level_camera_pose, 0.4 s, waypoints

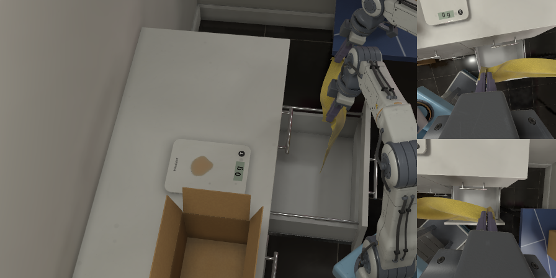R 283 1389 1122, -28 96 7, 22 -1 98, 2. L 240 1388 928, -20 98 5, 22 -1 97, 2. Camera 1990, -5 85 53, 100 6 0
R571847531472596507522499598002 L560847482480598505522499597002

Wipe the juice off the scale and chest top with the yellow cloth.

R570827523468594511529498596000 L556827476480598507528499596000
